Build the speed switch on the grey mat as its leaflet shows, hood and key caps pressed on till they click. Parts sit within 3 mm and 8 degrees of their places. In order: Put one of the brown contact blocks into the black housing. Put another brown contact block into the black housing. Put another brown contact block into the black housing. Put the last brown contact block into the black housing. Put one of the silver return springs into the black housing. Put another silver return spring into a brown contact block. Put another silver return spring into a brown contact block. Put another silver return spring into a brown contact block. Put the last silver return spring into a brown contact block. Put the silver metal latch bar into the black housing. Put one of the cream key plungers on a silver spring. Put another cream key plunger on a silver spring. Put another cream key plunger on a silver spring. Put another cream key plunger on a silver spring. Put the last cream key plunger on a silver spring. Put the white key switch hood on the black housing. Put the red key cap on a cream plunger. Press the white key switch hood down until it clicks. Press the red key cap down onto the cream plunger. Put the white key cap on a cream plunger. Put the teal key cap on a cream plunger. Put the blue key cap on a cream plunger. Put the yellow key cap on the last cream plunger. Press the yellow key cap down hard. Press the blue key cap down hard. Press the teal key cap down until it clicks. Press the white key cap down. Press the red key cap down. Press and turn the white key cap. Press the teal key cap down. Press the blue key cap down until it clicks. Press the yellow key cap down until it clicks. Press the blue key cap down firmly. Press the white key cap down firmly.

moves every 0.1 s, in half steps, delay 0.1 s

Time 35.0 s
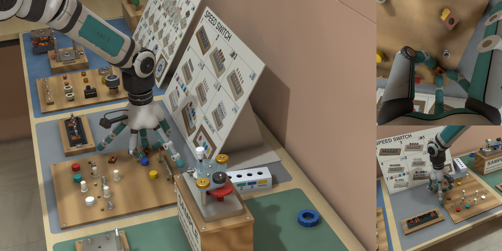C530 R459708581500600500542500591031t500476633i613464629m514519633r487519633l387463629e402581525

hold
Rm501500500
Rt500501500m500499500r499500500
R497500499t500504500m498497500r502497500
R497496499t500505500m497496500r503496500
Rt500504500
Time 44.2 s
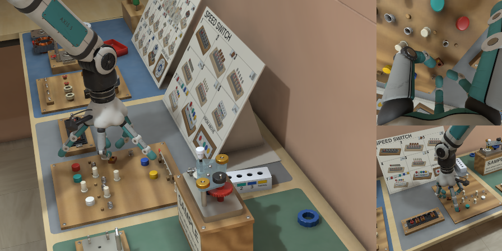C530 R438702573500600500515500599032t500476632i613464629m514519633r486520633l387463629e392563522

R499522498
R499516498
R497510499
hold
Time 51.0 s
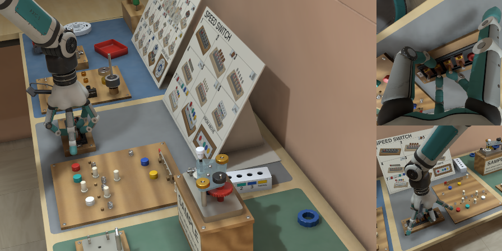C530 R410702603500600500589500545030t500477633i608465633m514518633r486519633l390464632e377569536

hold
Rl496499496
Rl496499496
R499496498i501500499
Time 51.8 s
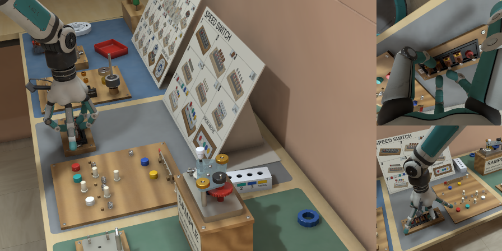C530 R410698603500600500589500545031t500477632i613464629m513519633r486519633l390465632e377567535

R499446498
R499464498
R499482498
hold
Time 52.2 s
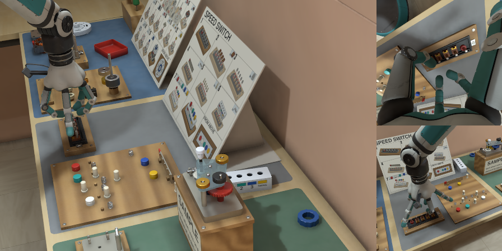C530 R410689603500600500589500545031t500477632i613464629m513519633r486519633l390465632e375561532

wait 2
Rt500492507m505506507r495506506
Rt500476514m517523516r483522515
Rt500450515m530540515r471540515
Rt500447508m530542508r470541508
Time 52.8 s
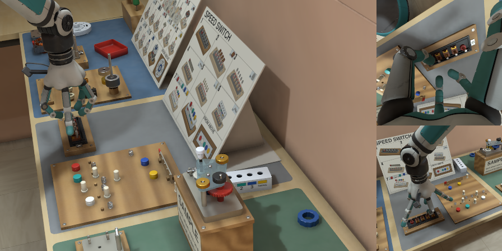C530 R410688603500600500589500545049t500467640i613464629m519526641r481526640l390465632e375561532

Rt500462501m524533499r476533499
Rt500479496
Rt500491497m506508497
hold
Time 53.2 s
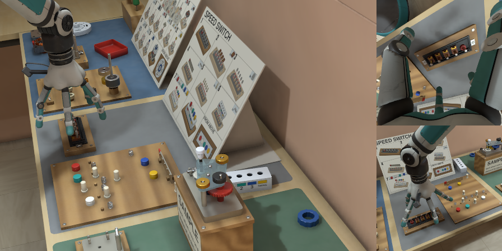C530 R410688603500600500589500545157t500414648i613464629m551570648r449570648l390465632e375561532

Rt500501500
Rt500512501m498497500r502497500
R501498497t500515500m496494500r504494500
R504498494m494492500r506492500
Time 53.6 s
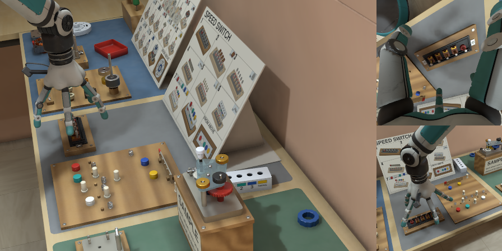C530 R410688603500600500589500545158t500414647i613464629m552572647r448572647l390465632e375561532

R506498492t500506499m494492499r506492499
R508498491t500504500m494492500r506492500
R510498491t500504500m494491500r506492499
R511500490t500504500m493491500r506491500
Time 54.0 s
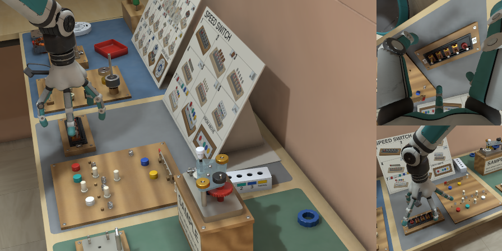C530 R412689602500600500589500545134t500427646i613464629m545561647r456561647l390465632e376561531

R515500489t500505500m493491500r507491500
R517500486500502500500t500506500m493491500r507491500
R518500484t500507500m493491500r507491500
R522500482499502498500t500508500m493490500r507491500
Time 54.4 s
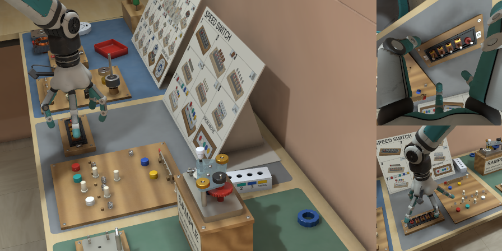C530 R415689600500600500590500544112t500433647i613464629m537551647r463550647l390465632e377561531

R525500481t500508500m493490500r507491500
R527500481502502499500t500508500m493490500r507490500
R527500479502504499500t500508500m493491500r507490500
R529500478500504500500t500509500m493491500r507490500
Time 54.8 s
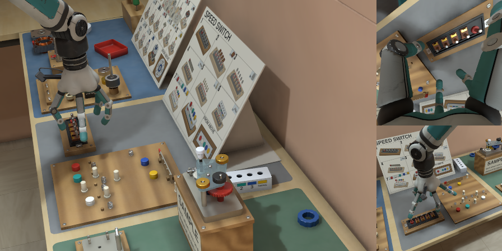C530 R421690596500600500590500543087t500443647i613464629m528539647r471540647l390465632e380561529

R529502480t500510500m493490500r507490500
R529502480500502500500t500511500m493490500r507490500
R527500479500504500500t500511500m493490500r507490500
R529500478500504500500t500511500m494491500r506491500
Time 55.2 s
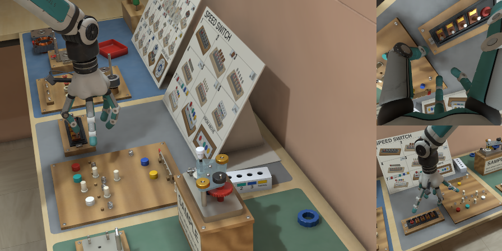C530 R428691591500600500591500541057t500456647i613464629m519527647r481527647l390465632e384562527

R529500478t500511500m497495500r503495500
R527500479500502500500t500511500m497496500r503496500
R529500478499504498500t500511500
R529502478499504498500t500503498i499500501m497496498r503496498l497499497
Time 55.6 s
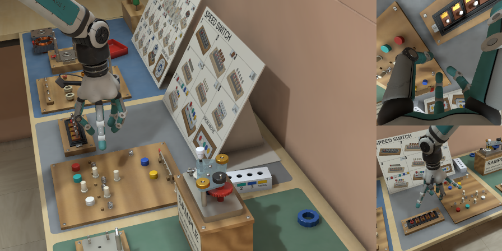C530 R434691588500600500592500539038t500469647i613464629m515520647r485520647l390465632e387562525

R529502478t500501500i500499500m500500499r500500499
R527500481500502500500t500502500i501500500
R525500481t500506498i499500501m498497498r502497498l498499498
R524502482502502499500t500513494i495502504m493490495r507490495l501500500
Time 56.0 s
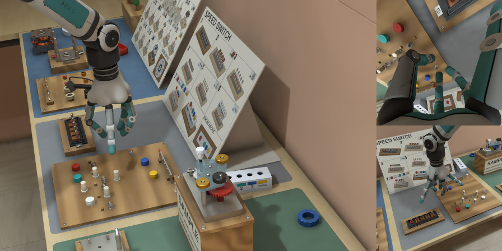C530 R441692583500600500593500537032t500473646i613463629m513519646r486518646l390465632e390563524

R522502482502502499500t500518490i493502506m489485491r511485491l503501503
R518502484500502500500t500513493i494502505m492489493r508489493l505501504
R517504486500502500500t500491506i503499497m506509505r494509505l496499497
R513506489500502500500i506498495
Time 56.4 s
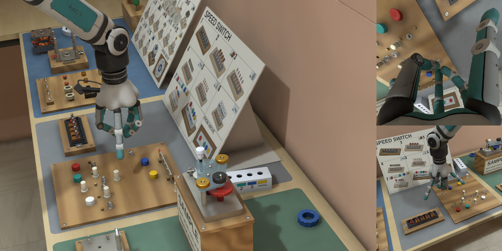C530 R446693580500600500594500535002t500491638i604466637m506506640r494506640l394466636e393564522

R510506491i507498494l494498495
R506506494l496498496
R503506495l497499497
R499504496i504499497
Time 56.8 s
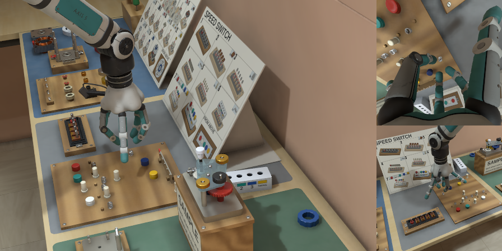C530 R448695578500600500594500535030t500477647i607465635m513519646r487519646l389464631e395566522

R499502498i503499497l497499497
Ri504499497l497499497
Ri504499496
hold
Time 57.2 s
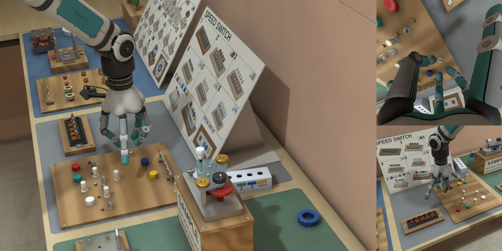C530 R448696578500600500594500535030t500477647i609465632m513519647r487519647l389464631e395567522

Ri502499498
R499498498500502500500t500501500m500499500r500499500l499500499
R499506498t500504500m498497500r502497500
R499520498t500505500m497496500r503496500
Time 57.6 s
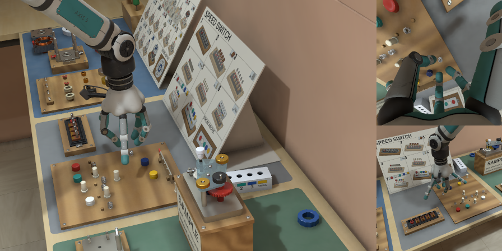C530 R448696578500600500594500534030t500477647i613463629m513519647r486519647l388464630e395567522

R499528498t500505500m497496500r503496500l498499498
R499528498t500505500m497496500r503496500
R499522498t500505500m497496500r503496500
R499514498t500505500m497496500r503496500
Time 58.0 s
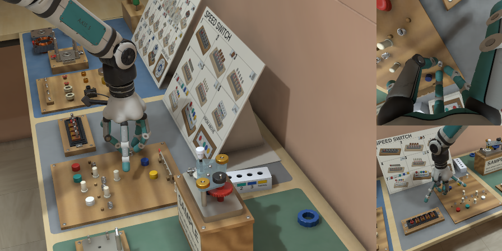C530 R449701579500600500594500534019t500483647i613463629m511515647r489515647l389464631e396570524

R499506498t500505500m497495500r503495500
Rt500505500m497495500r503495500
Rm497495500r504495500
Rt500503498i499500501m498497498r502497498l501500500
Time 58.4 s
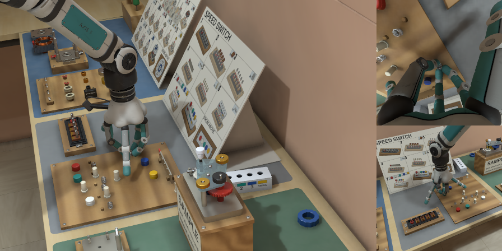C530 R449704579500600500594500534009t500488647i613463629m508511648r492510648l388464630e397572524

Rt500504497i495502504m498497497r502497497l502501502
Ri494502505r502498497l503501503
Ri494502505m498498498l502501502
Ri495502504
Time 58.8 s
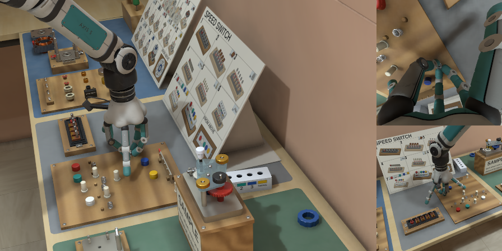C530 R449704579500600500594500534008t500488647i609465633m508510647r492510647l391465633e397572524

R497488499i495502504l502501501
R496476501
R478466518
R455464538l504501503
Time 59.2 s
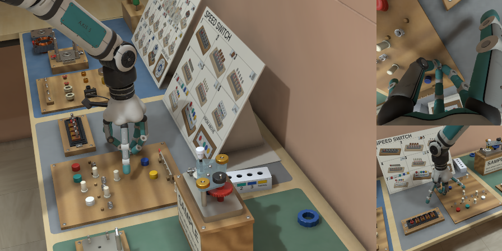C530 R448701579500600500594500534009t500488647i603467637m508510647r492510647l394466635e396570524

R436468556500502500500
R427474568500504500500
R421480576500504500500
R420482576500504500500
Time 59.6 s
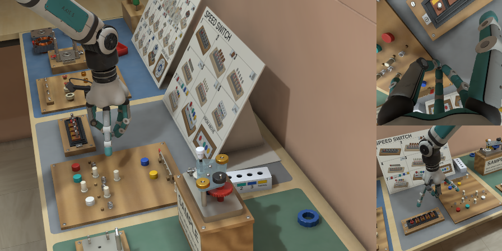C530 R436695591500600500595500532009t500488647i602467638m508510647r492510647l397467637e388567528

R420482576500504500500
R419482575502504499500
R424486571503504501500
R430488563501504502500
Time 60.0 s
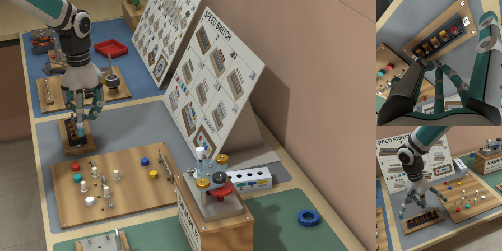C530 R418692609501600500596499529009t500489647i602467638m508510647r492510647l398467638e379569535

R450498546
R472510524
R490508507
R496502499
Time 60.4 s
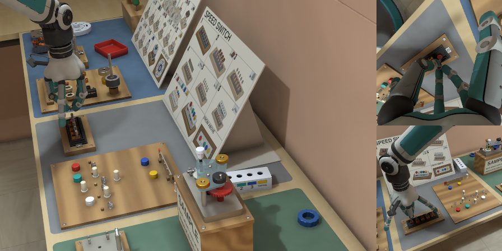C530 R407692619500600499596500527009t500489647i602467638m508510647r492510647l398467638e373573540

hold
hold
R499494498
R497490499
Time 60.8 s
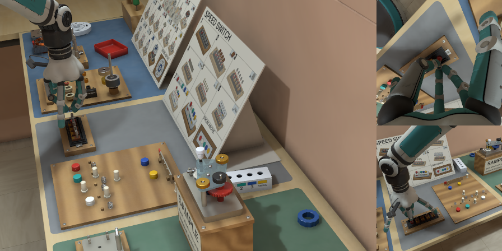C530 R406692620500600500596500527009t500489647i602467638m508510647r492510647l398467638e373573541

R497496499
R499504496
R499508496
R499508498
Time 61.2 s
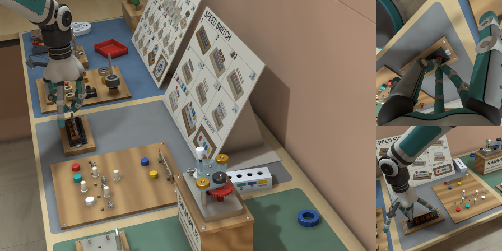C530 R406693620500600500596500527009t500489647i602467638m508510647r492510647l398467638e373574541

R499508498
R499506498
hold
hold
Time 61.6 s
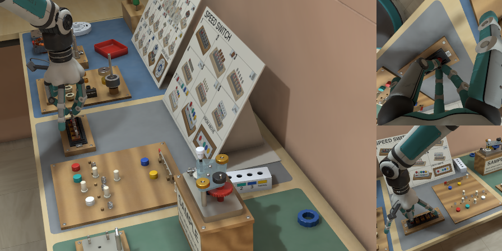C530 R406694620500600500596500527009t500489647i602467638m508510647r492510647l398467638e374575541

hold
R499500496
R499502496
R499504498
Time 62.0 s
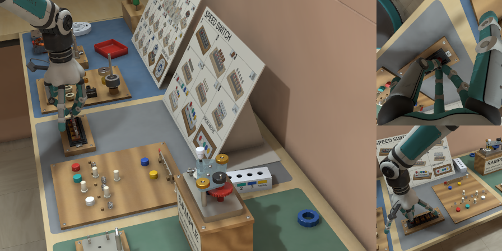C530 R406695620500600500596500527009t500489647i602467638m508510647r492510647l398467638e374575541

R499504498
hold
hold
hold
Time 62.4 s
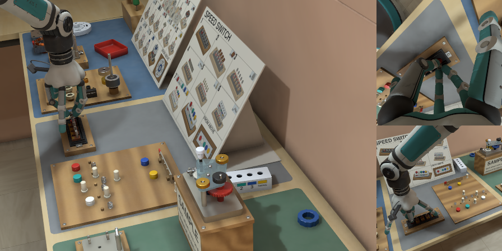C530 R406696620500600500596500527009t500489647i602467638m508510647r492510647l398467638e374575542

R497504499t500502499m498499499r501499499
R497510499t500501500m500499500r500499500
R499510496t500499500m501500500r500501500
R499506496t500499500m501501500r500501500
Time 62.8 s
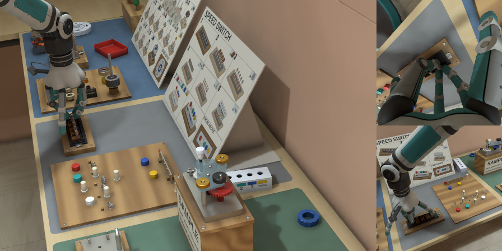C530 R406698620500600500596500527010t500488647i602467638m508511647r492511648l398467638e374576542

R499502498t500499500
Rt500498500m501501500r499501500
Rt500495500i501500500m503504500r497504500l499500500
R499494496t500492499i505498496m504506499r495506499l495498496
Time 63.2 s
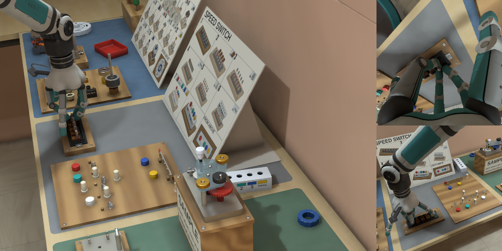C530 R406698620500600500596500527013t500486647i603467638m509512647r491512647l398467638e374577542

R499484496t500491499i507497494m505507499r495507499l493498494
R499472496t500494500i504498496l494498494
R503454489i505498496l492497492
R507442477
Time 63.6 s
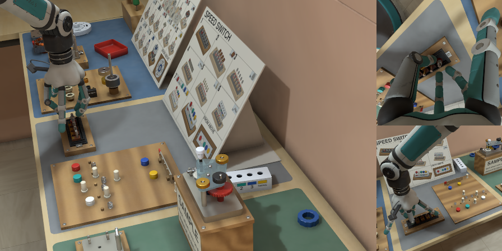C530 R406694619500600500596500527030t500477647i605466636m514518646r487518646l394466636e374575541

R516450453500496500500
R525468429500488500500i504499497l493498494
R534488411500476500500i504499496
R536502404500468500500l496499496
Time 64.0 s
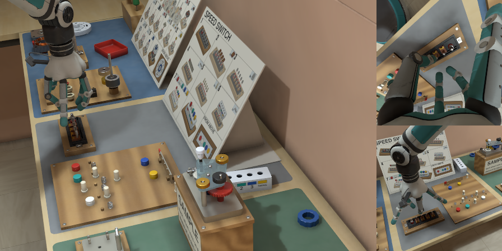C530 R411686608500600500594500534031t500476647i610464632m514519646r486519646l390464632e374564534

R536512402500464500500i503499497
R538516402500460500500
R537518400499460498500l497499497
R537518400497462499500
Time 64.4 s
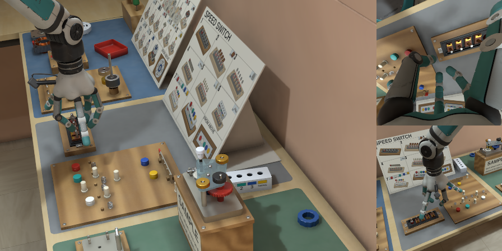C530 R420689586500600501580500560031t500476647i613463629m514519646r486519646l390464632e379556525

R532518412498466501500
R525520429500474500500
R515518455499482498500
R507516477499490498500
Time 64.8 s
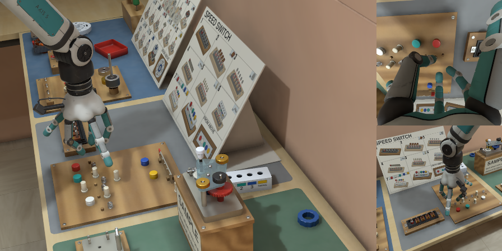C530 R426694568500600501564500577031t500476647i613463629m514519646r486519646l389464630e384553518

R501510489
hold
hold
R500512500500500500500t500503499m499499500r501499500l499500499
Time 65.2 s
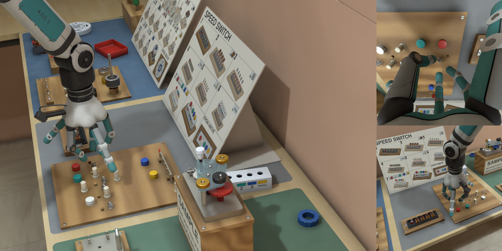C530 R427696567500600500562500578031t500476647i613463629m514519646r486519646l389464630e385553517

R500524500t500506499m497497500r503496500
R497530499t500505500
R497528497t500504500m497496500r503496500l498499498
R497520497500500500500t500504500m497496500r503496500
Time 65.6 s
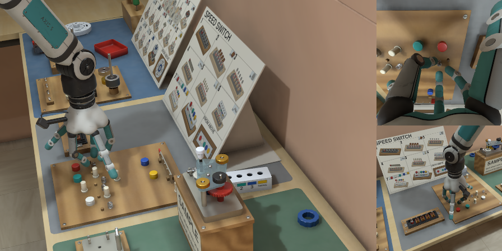C530 R427702567500600500562500578022t500482647i613463629m512516646r489516646l390464632e387557520

R499510498t500505500m497496500r503496500
Rt500504500m497496500r503496500
R499500496t500505500m497496500r503496500
Rt500505500m497496500r503496500
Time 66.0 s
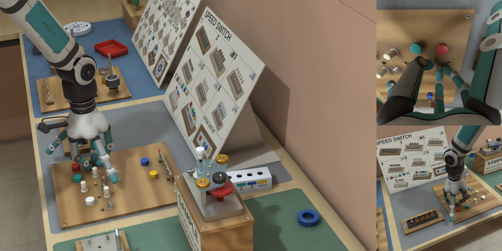C530 R427704567500600500562500578013t500487647i613463629m509513647r491512647l388464630e388558521

R499498498t500505500m497495500r503496500
Rt500502499i499500501m499498499r501498499
Rt500503497i496501504m498497497r502497497l501500501
Ri494502505l503501502
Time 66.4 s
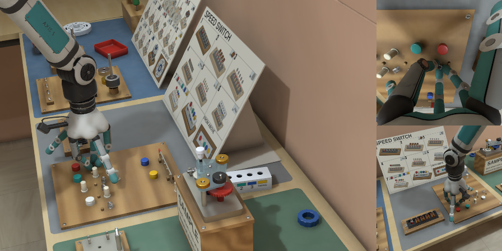C530 R427704567500600500562500578009t500488648i613463629m508511648r492510648l388464630e388558521

R499496498m498498498r502498498l504501503
R497486499i497501503
R495476504i495502504l506502505
R489468525500502500500
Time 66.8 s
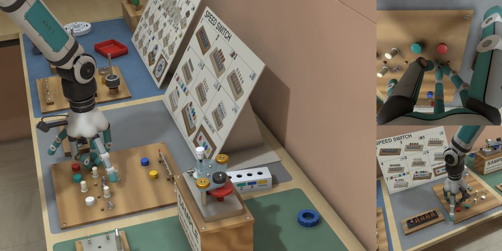C530 R426701568500600500562500578009t500488646i607465635m508511647r493510646l393465634e387557520

R480464549500504500500i498501502l505502504
R470468571500516500500i498501501
R464474585500528500500
R462480590500536500500i500500499
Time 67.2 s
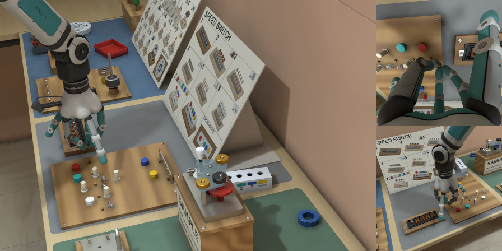C530 R422695580500600500569500572009t500488646i603467638m508511647r493510646l398467638e383557523

R462482592500542500500i499500500
R462482592501544502500
R462482590503544501500
R467486580502538499500
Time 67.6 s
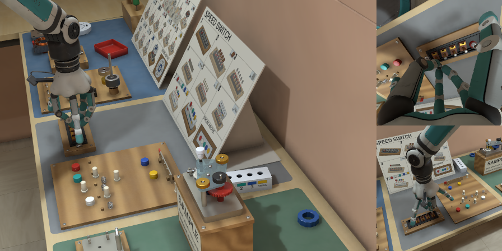C530 R413692601500600499588501547009t500488646i602467638m508511647r493510646l398467638e378562531

R473492566502528499500
R481502540502518499500
R490510516500512500500
R497508503
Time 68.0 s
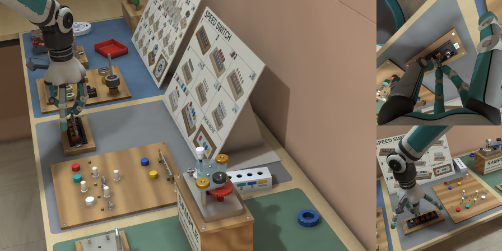C530 R408691614500600499596500529009t500488646i601467638m508511647r493510646l398467638e374569538

R500500500
hold
R499498498502500499500
hold
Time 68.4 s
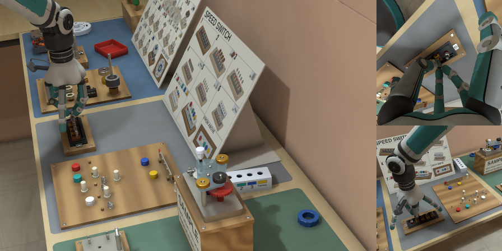C530 R408692614500600499596500527009t500488646i601467638m508511647r493510646l398467638e374570538

hold
R499498496
R498500494
R497504497
R497506499
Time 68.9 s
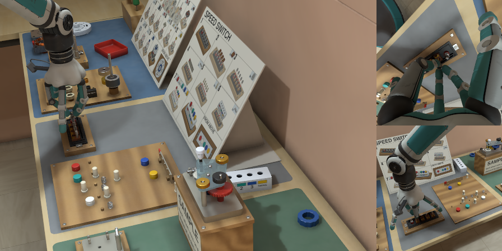C530 R408693614500600500596500527009t500488646i601467638m508511647r493510646l398467638e374570538

R499508498
R499508496
R499508496
R499506498
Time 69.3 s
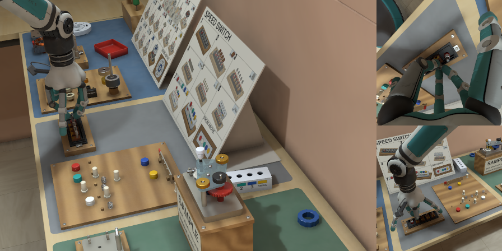C530 R408695614500600500596500527009t500488646i601467638m508511647r493510646l398467638e374571539

hold
hold
hold
R499500498t500502499m499499499r501499499
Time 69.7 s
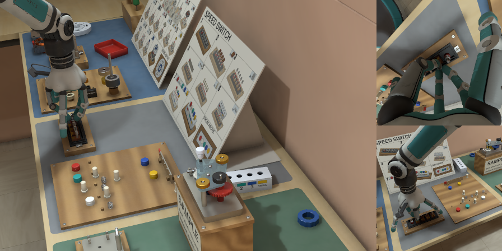C530 R408696614500600500596500527009t500488646i601467638m508511647r493510647l398467638e375572539

R499502498t500501500m500499500r500499500
Rt500499500m500501500r500501500
R499500496m501501500r500501500
Rt500499500r499501500
